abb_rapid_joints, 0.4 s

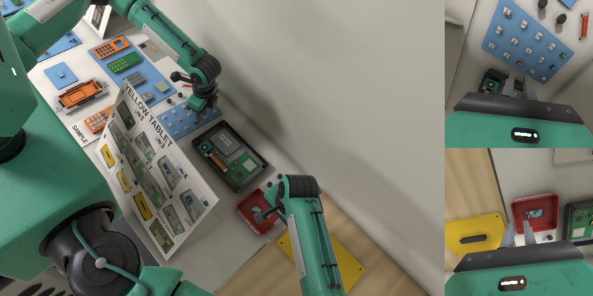R joints 89 70 -102 119 83 -79 50, 477 -354 80, -1 0 -100, 0 100 0, 20. L joints 92 24 -108 102 89 -73 6, 543 51 68, 0 -1 -100, 95 32 -1, 19. Torso joints 615. Base. Camera 114 -390 948, 40 30 -87, 74 -66 11
T_ROB_R: MoveAbsJ [88.7,69.7,-102.3,119.0,83.3,-78.7,50.3], vmax, fine, tool0;
T_ROB_R: g_MoveTo 19.9;
T_ROB_L: MoveAbsJ [92.5,24.0,-107.6,101.6,89.0,-72.7,6.1], vmax, fine, tool0;
T_ROB_L: g_MoveTo 18.9;
Set_torso [614.7];
Set_base [0.0,0.0,0.0];

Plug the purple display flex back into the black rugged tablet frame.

T_ROB_R: MoveAbsJ [87.9,69.4,-102.8,118.6,82.5,-77.7,50.3], vmax, fine, tool0;
T_ROB_L: MoveAbsJ [91.8,35.1,-108.2,100.8,88.2,-72.6,6.2], vmax, fine, tool0;
Set_torso [623.7];
Set_base [0.1,0.0,0.0];
